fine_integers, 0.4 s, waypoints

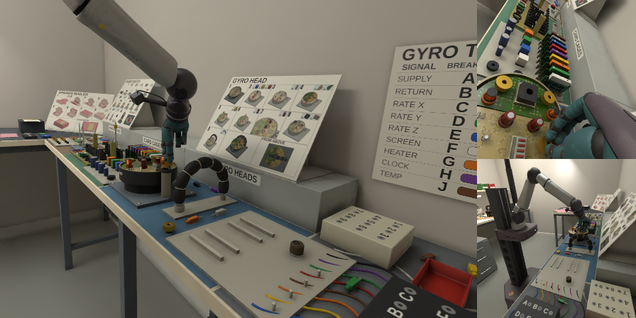R 592 81 904, 1 1 -100, 44 90 1, 3, tips 14 37 125, 23 53 124, 6 56 125, -10 40 66, -21 39 60. Base. Camera 165 -587 1081, 72 66 -21, 68 -73 7
59210,8132,90424,7033,30525,127,264,1400,3688,12459,2298,5312,12433,624,5594,12469,-955,4042,6577,-2129,3911,5960,0,0,0

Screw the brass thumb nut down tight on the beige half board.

58808,7942,89288,19641,24501,9,481,1574,3778,12459,2412,5792,12615,636,5680,12570,-957,4043,6579,-2101,3911,6005,6,-5,-1
